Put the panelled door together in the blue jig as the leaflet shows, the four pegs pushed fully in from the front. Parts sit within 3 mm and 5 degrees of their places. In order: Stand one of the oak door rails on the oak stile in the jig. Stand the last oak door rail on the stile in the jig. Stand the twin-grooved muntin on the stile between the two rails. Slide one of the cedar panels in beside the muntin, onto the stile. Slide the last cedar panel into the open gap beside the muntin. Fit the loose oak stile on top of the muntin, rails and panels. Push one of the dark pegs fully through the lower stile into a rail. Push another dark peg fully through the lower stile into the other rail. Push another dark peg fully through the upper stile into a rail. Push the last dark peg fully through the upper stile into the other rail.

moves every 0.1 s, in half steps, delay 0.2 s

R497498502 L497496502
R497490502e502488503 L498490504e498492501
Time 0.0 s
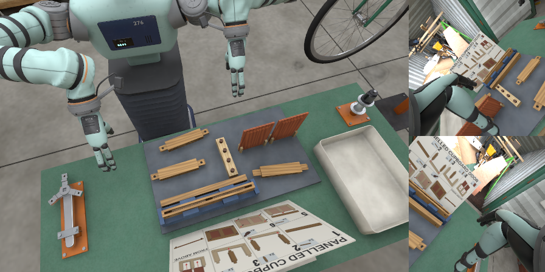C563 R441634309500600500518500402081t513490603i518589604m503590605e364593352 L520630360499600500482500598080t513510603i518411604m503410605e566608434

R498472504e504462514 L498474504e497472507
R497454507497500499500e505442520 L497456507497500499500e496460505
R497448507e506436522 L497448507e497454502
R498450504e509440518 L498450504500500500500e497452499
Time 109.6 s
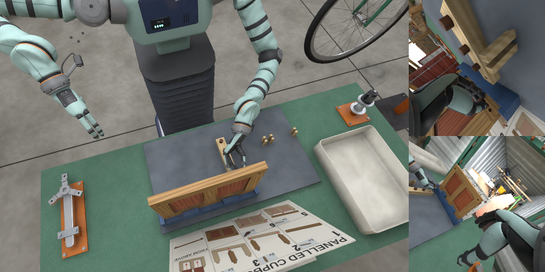C563 R424637329511598484559481421070t513498605i520581605m506580605e346587397 L529688314535523409593477530006t513470604i520453605m506450605e565673426

L505498492
hold
hold
L501496502
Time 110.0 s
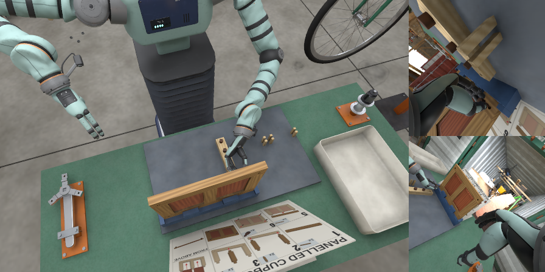C563 R424637328511598485559481421070t513498605i520581605m506580605e346587397 L530688312533515407592474529006t513470604i520453605m506450605e566672425

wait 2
L502496499
L502496496
L503496493
L503496493
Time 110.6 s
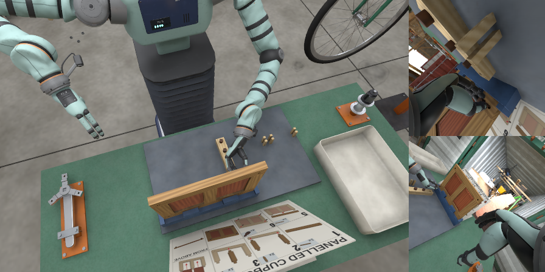C563 R424637329511598484559481421070t513498605i520581605m506580605e346587397 L530688311533515407592474529006t513470604i520453605m506450605e566672425

L503496493
L504496495
L503496498
hold
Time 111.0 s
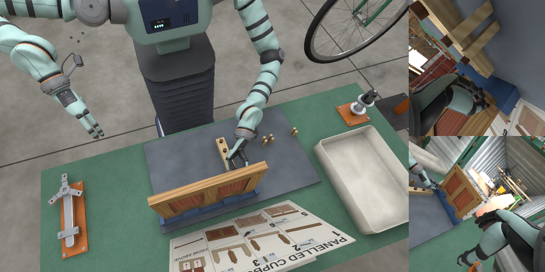C563 R424637328511598484559481421070t513498605i520581605m506580605e346587397 L531688309533515407592474529006t513470604i520453605m506450605e566671423

hold
L501498497
L504498491
L505498490
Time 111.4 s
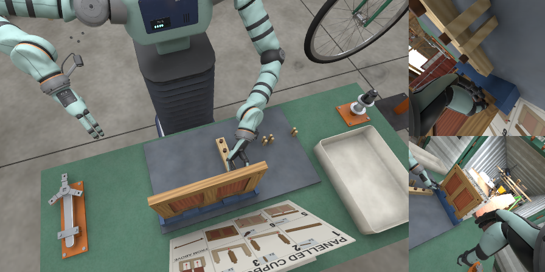C563 R424637329511598484559481421070t513498605i520581605m506580605e347587397 L531688309533515407592474529006t513470604i520453605m506450605e566670423

L506498487
L506498487
L504498491
hold
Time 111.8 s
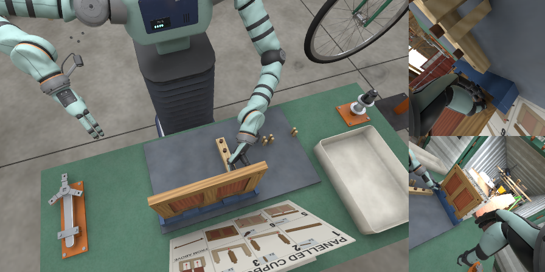C563 R424637328511598484559481421070t513498605i520581605m506580605e347587397 L532688305533515407592474529006t513470604i520453605m506450605e566669420

hold
hold
hold
Lt501494498i499503499
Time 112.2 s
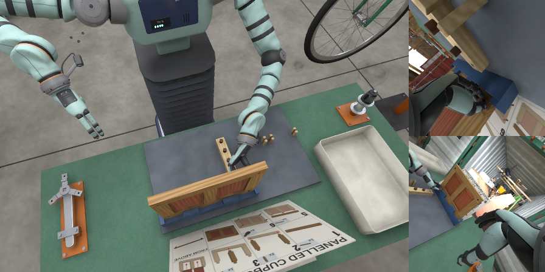C563 R424637329511598484559481421070t513498605i520581605m506580605e346587397 L532688304533515407592474529006t513470604i520453605m506450605e566668419

Lt500498500i500501500m500501500
Lt500501500i500499500m500499500
Lt500501500i500499500m500498500
Lt500502500i500498500m500498500
Lt500502500i500497500m500497500
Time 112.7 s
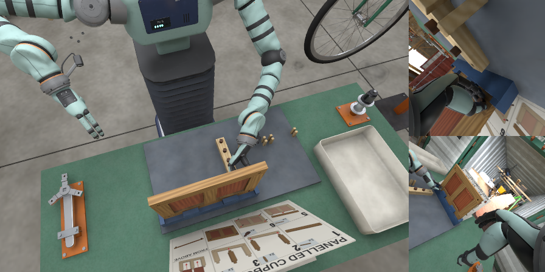C563 R424637329511598484559481421070t513498605i520581605m506580605e347587397 L532688304533515407592474529007t513471605i521453606m506450605e566668419

Lt500506500i500492500m500494500
Lt500507500i500490500m500493500
Lm500496500
Li499496500
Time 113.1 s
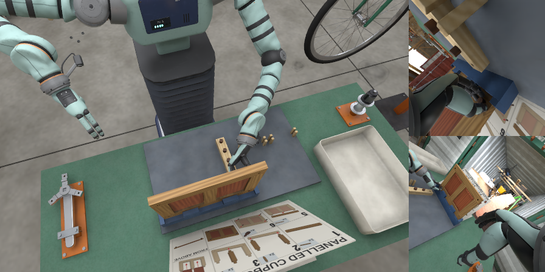C563 R424637328511598484559481421070t513498605i520581605m506580605e347587397 L532688304533515407592474529012t513473605i521450606m506447605e566668419

hold
hold
R504498502t500502500i500497500m500498500
R515504502500496500500t500507500i500492500m500492500 L497496511
R530512503503492501500t500511500i500488500m500488500 L493494523501500502500e497514518
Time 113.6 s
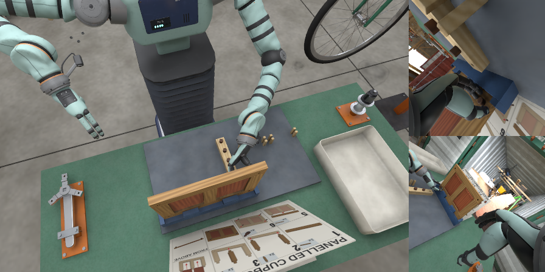C563 R424637328511598484559481421070t513498605i520581605m506580605e346587397 L532688304533515407592474529025t513480605i520441606m506442605e566668419

R552526501505490501500t500510500i500488500m500488500 L491490536502498503500e497522530
R572538498505486501500t500510500i500489500m500488500e521590412 L491484547503496505500e498526539
R585542497505482501500t500510500i500488500m500488500e540590408 L500478549505492511500
R592542500504480502500t500510500i500495500m500495500e554584411 L510470548506488517500
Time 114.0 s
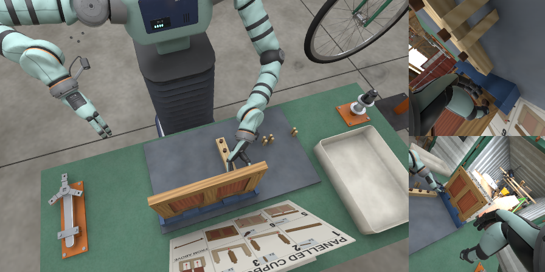C563 R431641328512599487563483424050t513507605i520570605m506570606e347597388 L531687309534517407592475529025t512480605i520441606m506442605e565671423

R593544499504480502500t500508500i500494500m500495500 L520466544509482523500
R592544500505480501500t500502499m500497499 L526462543509480527500
R592546500505480501500t500501500m500497500 L528460542511480529500
R592546500505482501500t500502499m500498499 L527460540512478528500
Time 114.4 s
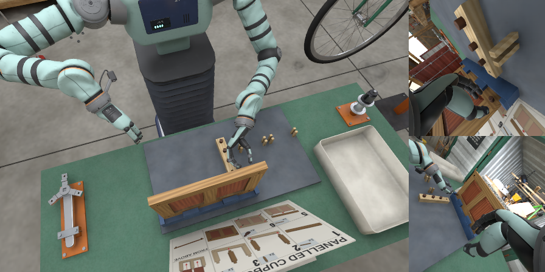C563 R450651328511599494574487433030t513518605i520560606m506560606e358616369 L532682319539526412592484536025t513480605i520441606m506442605e565676431

R591546499505482501500t500507499i500497499m500497499 L527460540512478528500
R588546498505480501500t500501500i500499500m500499500 L527460540511480529500
R591546499505480501500t500500501i500501500m500501501 L527460540511480529500
R591546499505482501500t500498501 L528460539512478528500
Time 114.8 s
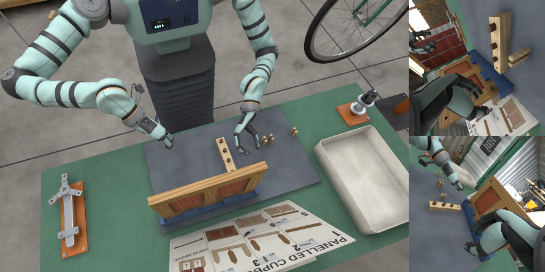C563 R471662327510600501583492445023t513521604i520557605m506557605e375628356 L538675328545543421587500549025t513480605i520441606m506442605e564679437

R588546498505482501500i500501500m500501500 L528462539513478529500
R590546497505482501500 L527460540512478530500
R590546497507482500500 L527460540511478529500
R588544498506482499500 L527460540512480528500
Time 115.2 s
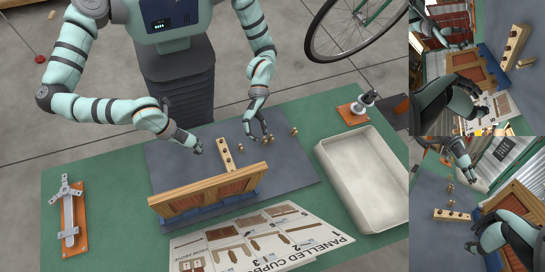C563 R491673327507599507591497458024t513521605i520558605m506557605e395636350 L544667337544560433577513563025t513480605i520441606m506442605e563680439

R583544498504482500500 L526460538512480528500
R578540497503484501500 L527460537512478528500
R556530496502488499500 L528460539513478529500
R536518497502494499500 L527460540513480529500e517484485
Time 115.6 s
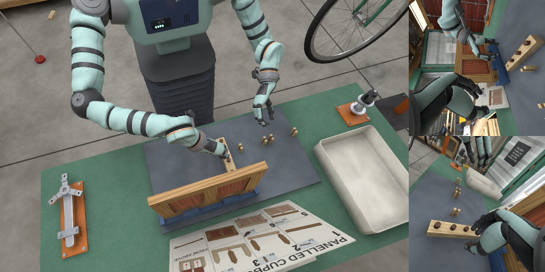C563 R511684326504599514596500472024t513521605i520557605m506557605e417641350 L550659346539574446562522575025t513480605i520441606m506442605e564679438

R515508498 L524460539512480528500
R500500500499500498500 L526460538512478528500
R496496500 L526460538512478528500
L527462540513480529500
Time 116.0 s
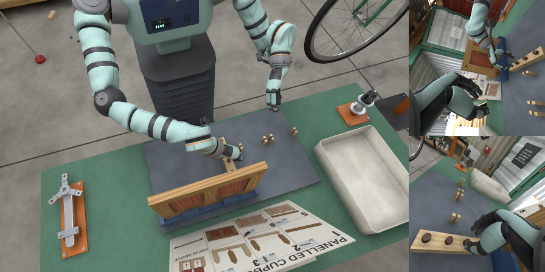C563 R520689326502599516597501478024t513521605i520557605m506557605e429642352 L556652355529586458544526586025t513480605i520441606m506442605e568675436

L528462539513480529500
L528462539512480528500
L526464538511482526500
L524466535510482524500
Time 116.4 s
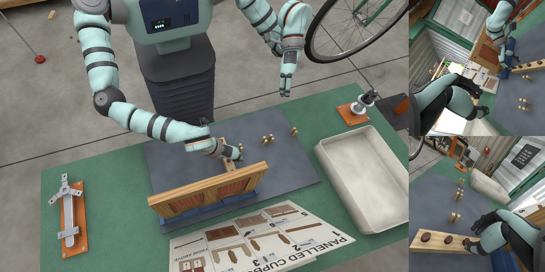C563 R520689326503599516598501478024t513521605i520557605m506557605e429642352 L562644364514595471524525594025t513480605i520441606m506442605e579667438

L517474527509486518500
L509482518506492513500e516480511
L502488508e504494502
Le499498498
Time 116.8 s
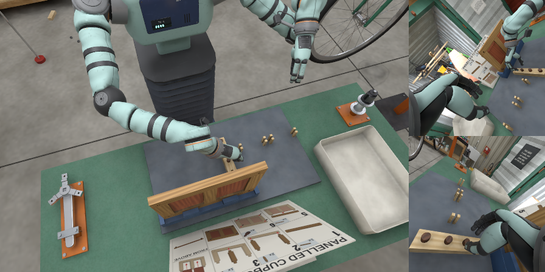C563 R520689326503599516598501478024t513521605i520557605m506557605e429642352 L567638371501598479508521598025t513480605i520441606m506442605e589657444

hold
hold
hold
hold
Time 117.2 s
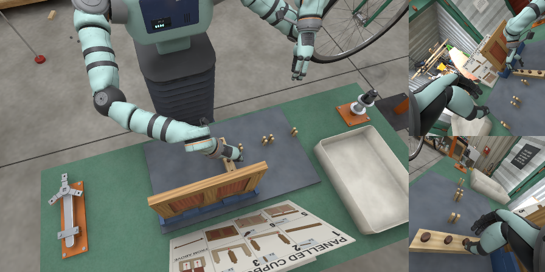C563 R520689326503599516598501478024t513521605i520557605m506557605e429642352 L568637372498598480506520598025t513480605i520441606m506442605e589656445

L497498502
R496496500 L494498501
hold
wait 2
R498506501
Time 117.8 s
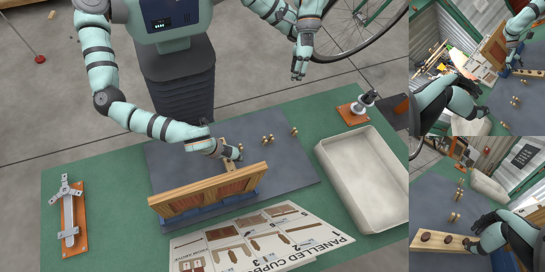C563 R520689326503599516598501478024t513521605i520557605m506557605e429642352 L568637372498598480506520598025t513480605i520441606m506442605e589656445

R497514502
R497520502
R497522502
R497516502
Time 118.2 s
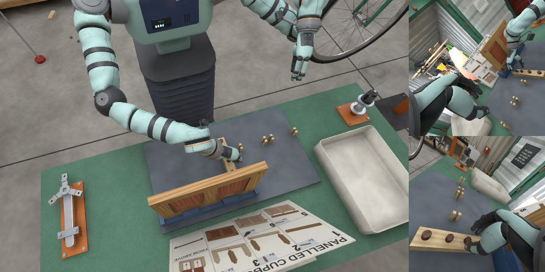C563 R520691326503599516598501478024t513521605i520557605m506557605e429643353 L568637372498598480506520598025t513480605i520441606m506442605e589656445

R497508502
R498502501
hold
hold
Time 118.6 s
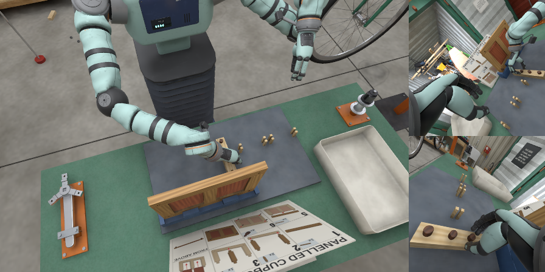C563 R520695326503599516598501478024t513521605i520557605m506557605e430645354 L568637372498598480506520598025t513480605i520441606m506442605e589656445

Rt500504500i500497500m500497500
Rt500507500i500495500m500495500
Ri500495500
Rt500506500i500495500m500495500
Rt500506500i500495500m500495500
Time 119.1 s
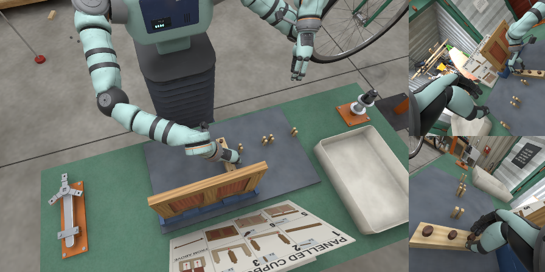C563 R520695326503599516598501478017t513525605i520554605m506554605e430645354 L568637372498598480506520598025t513480605i520441606m506442605e589656445

Rt500506500i500495500m500495500
Rt500501500i500494500m500495500
Rt500505498i499498499m500499499
Rt501510496i499497498m499498498
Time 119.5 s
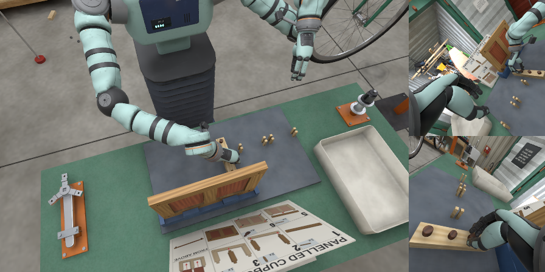C563 R520695326503599516598501478008t513529606i520550606m506550606e430645354 L568637372498598480506520598025t513480605i520441606m506442605e589656445

R497498502t501513496m499498498
R497496502t501511497i499496499m500496499
R497488502t501509497m500495498
R498480501
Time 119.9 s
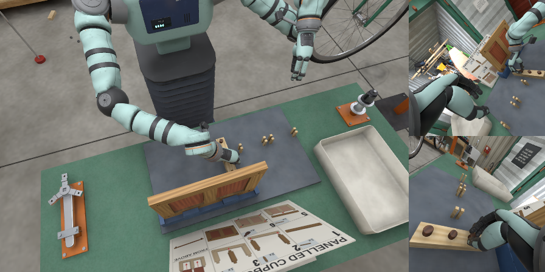C563 R520695326503599516598501478007t513531605i520550605m505550605e430645354 L568637372498598480506520598025t513480605i520441606m506442605e589656445

R498472501i499494498
R497466502
R497468502
R497476502
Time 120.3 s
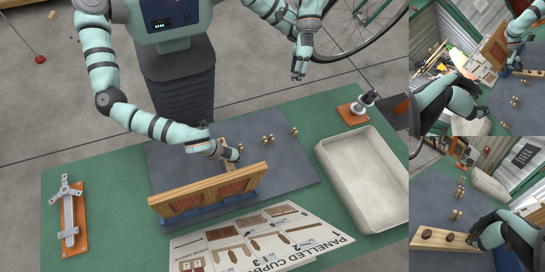C563 R520692326503599516598501478007t513531605i520550606m505550605e429644353 L568637372498598480506520598025t513480605i520441606m506442605e589656445

R498486501
hold
hold
hold
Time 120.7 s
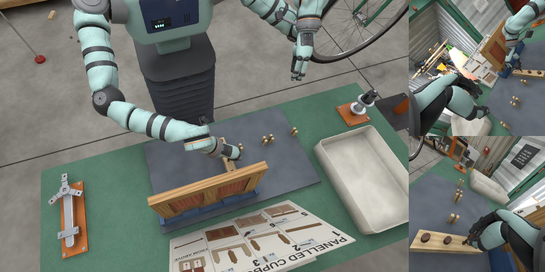C563 R520687326503599516598501478006t513530605i520549606m505549605e429642352 L568637372498598480506520598025t513480605i520441606m506442605e589656445

R490496499495498499500
R484494496488494500500
R473492491480492503500
R466492486473490502500
R459492483471488502500
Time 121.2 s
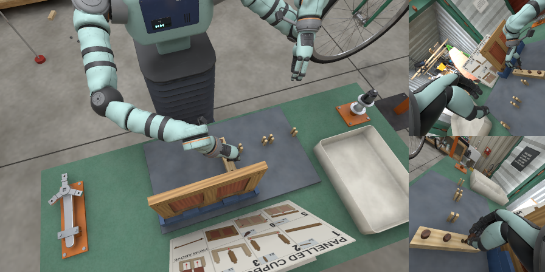C563 R519687325503599513598500479006t513530605i520549606m505549605e427642352 L568637372498598480506520598025t513480605i520441606m506442605e589656445

R457492484469488503500
R459492483467488504500
R458492481467486504500
R456492482467486504500
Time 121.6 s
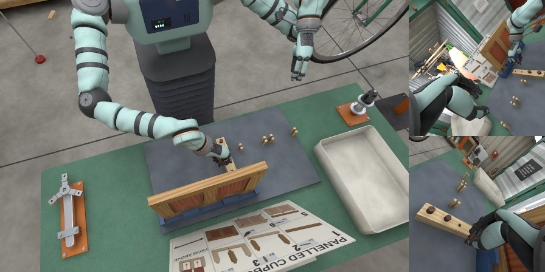C563 R511686320501599489599498488006t513530605i520549606m505549605e418641350 L568637372498598480506520598025t513480605i520441606m506442605e589656445

R456492482469488503500
R456494482469488503500
R458494481467486504500
R458494481467486504500
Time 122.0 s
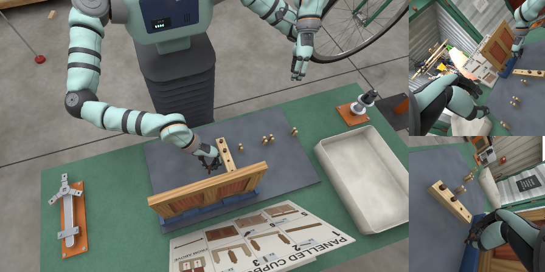C563 R501684315501594465600499499006t513530605i520549606m505549605e408642350 L568637372498598480506520598025t513480605i520441606m506442605e589656445

R458494481467488504500
R456494482469488503500
R457494484469488503500
R458494481466488502500
